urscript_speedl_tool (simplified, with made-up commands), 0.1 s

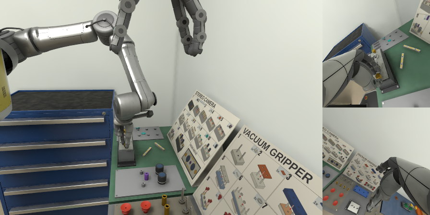R -10 11 340, 0 100 0, 98 0 19, 104, tips 9 -10 133, 25 112 135, 7 113 135, -11 113 131. L -130 419 751, 1 100 1, 35 1 -94, 21, tips 16 -32 133, 26 -69 135, 6 -69 135, -11 -45 67. Base. Camera 509, 1 32 95, 100 -4 0

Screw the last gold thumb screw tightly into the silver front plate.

right: speedl(in_tool([0.000, 0.000, 0.000, 0.00, 0.00, 0.00]), a=5)
right: rq_move(0)
right: set_thumb([0.000, 0.000, 0.000])
right: set_index([0.000, 0.000, 0.000])
right: set_middle([0.000, 0.000, 0.000])
right: set_ring([0.000, 0.000, 0.000])
left: speedl(in_tool([0.000, 0.001, -0.006, 0.00, 0.00, -1.91]), a=5)
left: rq_move(204)
left: set_thumb([-0.002, 0.001, 0.010])
left: set_index([0.000, 0.000, 0.000])
left: set_middle([0.010, -0.003, 0.005])
left: set_ring([0.000, 0.004, 0.013])
set_base([0.000, 0.000, 0.00])
